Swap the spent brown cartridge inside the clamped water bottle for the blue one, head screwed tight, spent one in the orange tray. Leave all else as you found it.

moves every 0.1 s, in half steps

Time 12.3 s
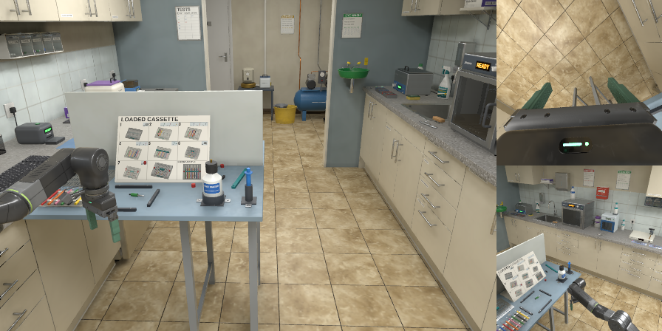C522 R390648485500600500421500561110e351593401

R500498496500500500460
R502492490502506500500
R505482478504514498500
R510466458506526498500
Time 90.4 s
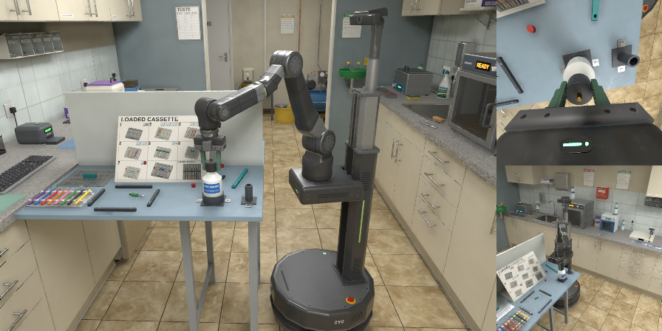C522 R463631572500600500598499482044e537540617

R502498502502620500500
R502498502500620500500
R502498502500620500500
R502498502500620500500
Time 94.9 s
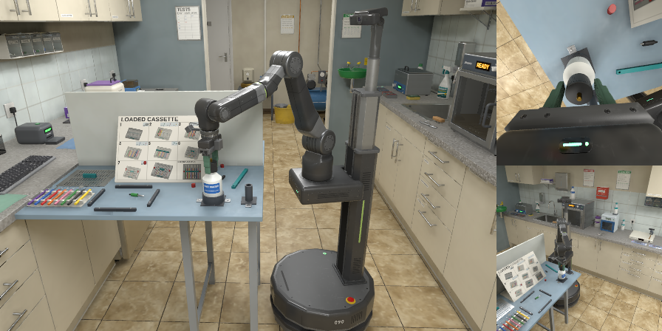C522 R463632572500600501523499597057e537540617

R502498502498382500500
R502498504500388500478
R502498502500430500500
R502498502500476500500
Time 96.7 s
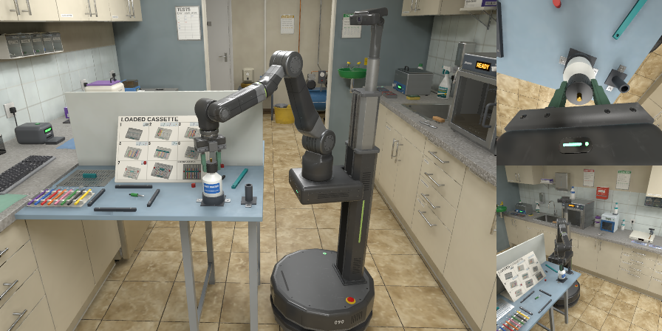C522 R463632572500600500593500538044e537540617

R502498502500620500500
R502498502502620500500
R502498502500620500500
R502498502500620500500
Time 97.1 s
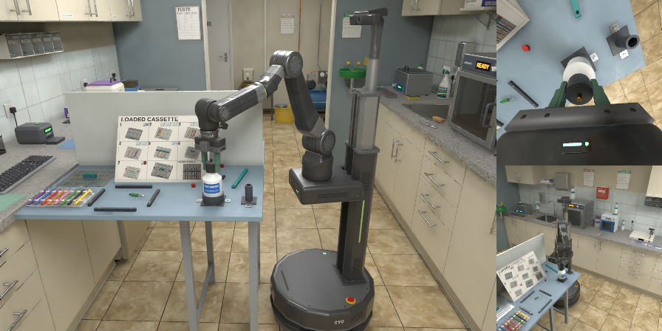C522 R463632572500600500581500441044e537540617

R502498502500620500500
R502498502500620500500
R502498502500620500500
R502498502500618500500
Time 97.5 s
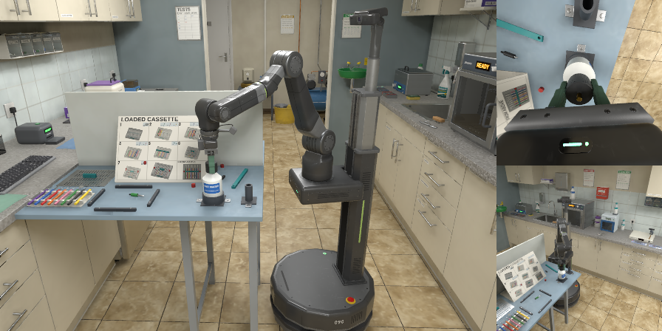C522 R463632572500600500505500400044e537540617

R502498502500618500500
R502498502500620500500
R502498502500620500500
R502498502500620500500
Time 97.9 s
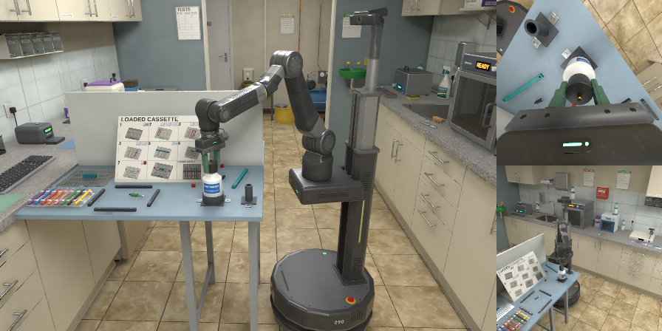C522 R463632572500600500433500426044e537540617

R502498502500620500500
R502498502500620500500
R502498502500620500500
R502498502500620500500
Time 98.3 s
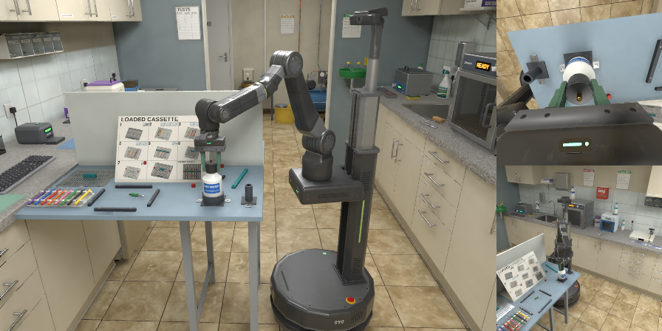C522 R463633572500600500402500518044e537540617

R502498502500612500513
R502498502500570500500
hold
R502498502500504500500
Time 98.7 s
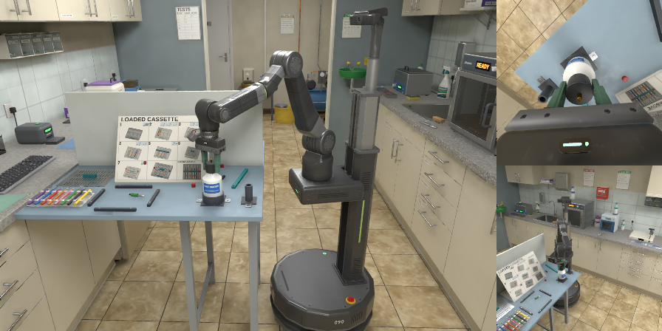C522 R463633572500600500417500556047e537540617

hold
hold
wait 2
R502498502500458500500
R502498502500416500500
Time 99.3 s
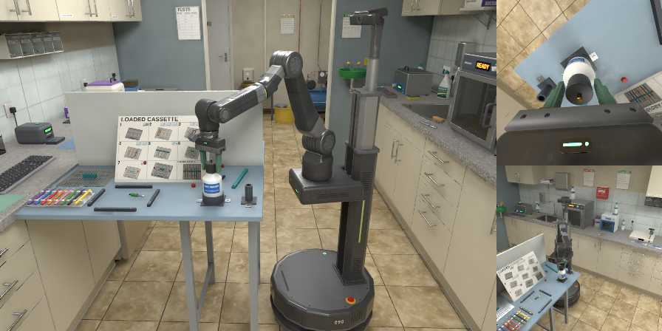C522 R463633572500600500416500554057e537540617

R502498502498400500500
R504498504498400500500
R502498504500400500500
R502496502500400500500
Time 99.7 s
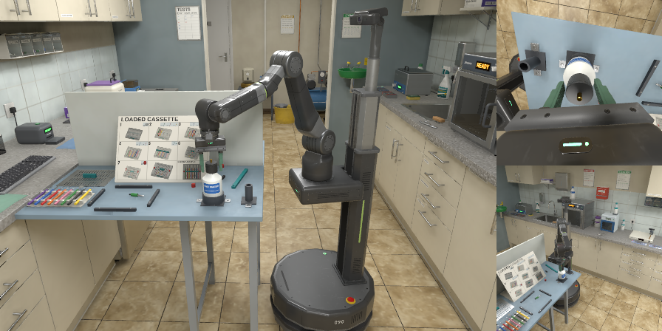C522 R463633572500600500401500483057e537540617

R502498502500400500500
R502498502500400500500
R502498502500400500500
R502498502500406500478
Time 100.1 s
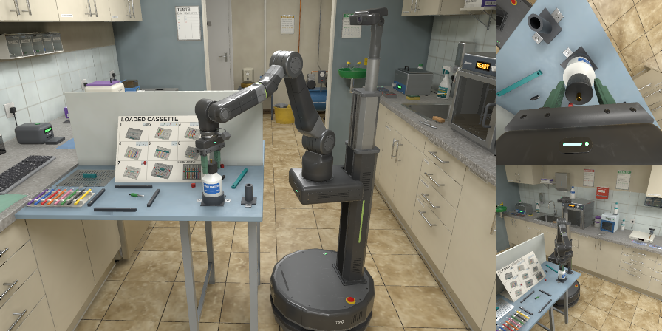C522 R463633572500600500440500420057e537540617

R502498502500442500500
R502498502500480500500
hold
hold
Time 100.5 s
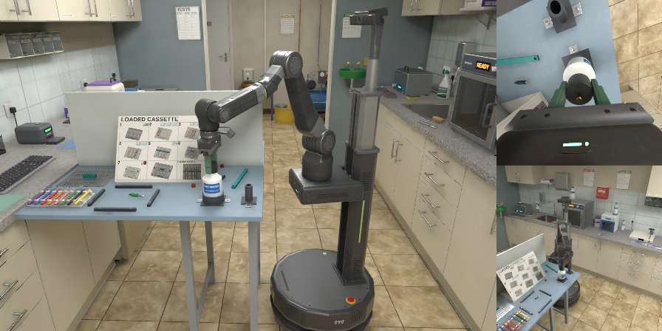C522 R463633572500600500472500404044e537540617

hold
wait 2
R502498502498544500500
R502498502498588500500
R502498502498604500500
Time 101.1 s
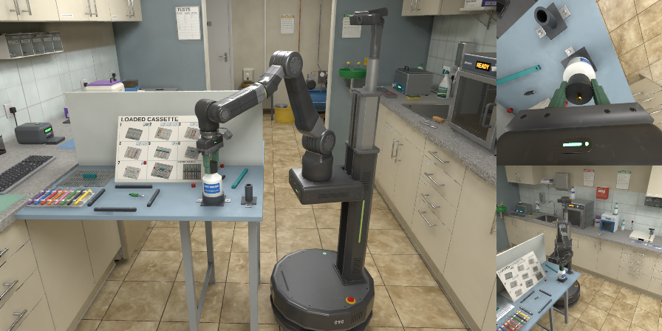C522 R463633572500600500443500418044e537540617

R502498502500604502500
R502498502500604502500
R502498502500602502500
R502498502500588502500
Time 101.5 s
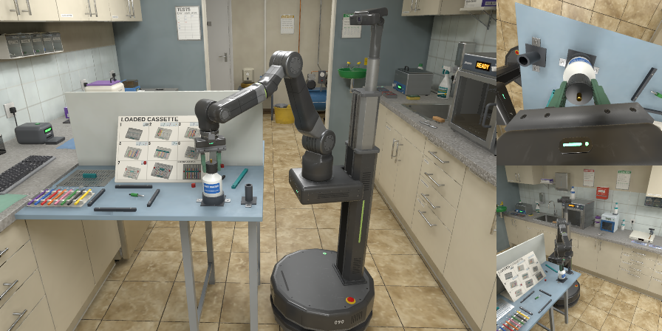C522 R463633572500600500404500472044e537540617

R502498502500572502500
R502498502500564502500
R502498502500562502500
R502498502500562502500
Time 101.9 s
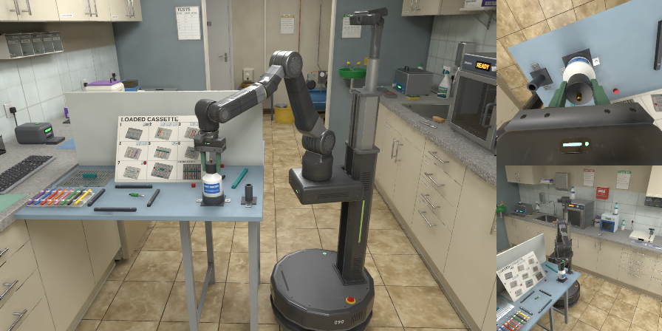C522 R463633572500600500405500531044e537540617

R502498502500560502500
R502498502500540500500
R502498502500518500500
R504498504
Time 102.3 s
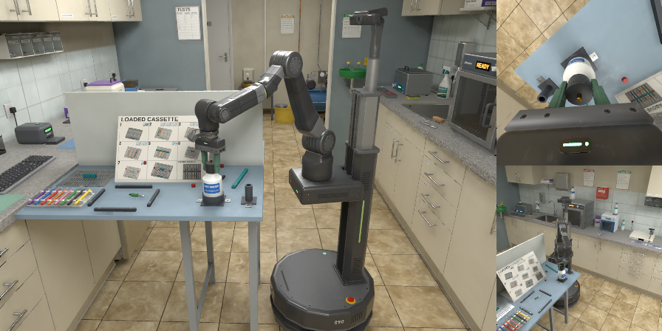C522 R463633571500600500417500555044e537540617

hold
R504498504500504500526
hold
hold
hold
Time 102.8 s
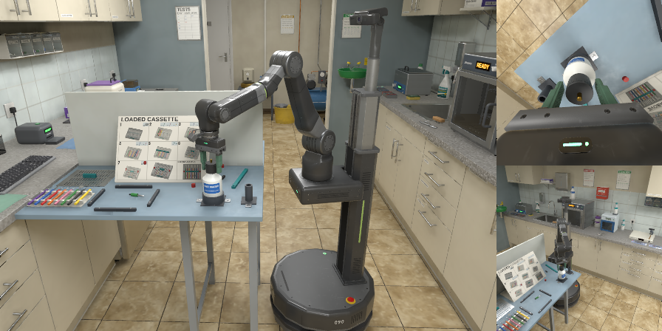C522 R463633572500600500417500556061e537540617

hold
hold
R500494502
R502478502
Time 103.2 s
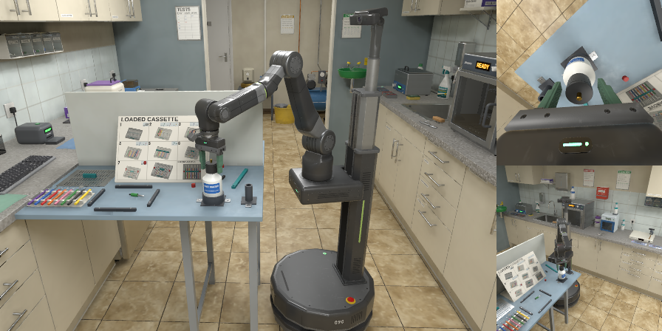C522 R463632572500600500418500557070e537540617

R502456502
R504426502
R502404502
R502394502
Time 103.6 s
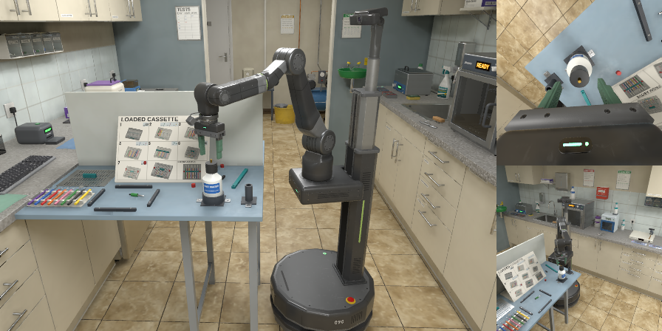C522 R463615572500600500418500557070e540538620

R502400502
R502424502
R502448504
R502472504
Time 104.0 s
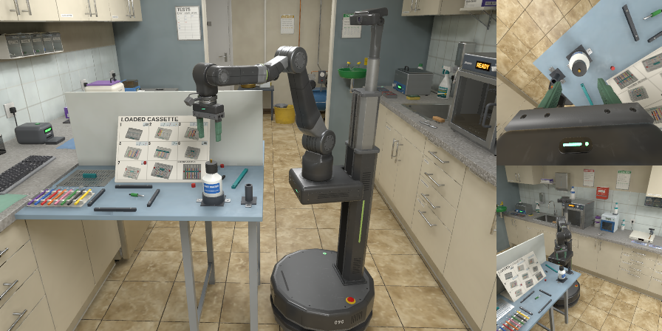C522 R463601572500600500418500557070e541536621

hold
hold
hold
hold
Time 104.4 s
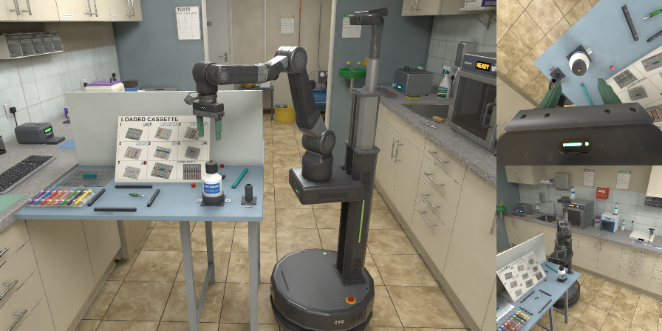C522 R463600572500600500418500557070e541536621

R502498502
hold
hold
hold
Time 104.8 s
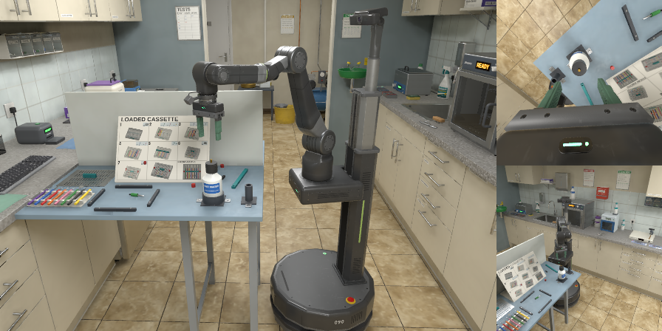C522 R463600572500600500418500557070e541536621

done
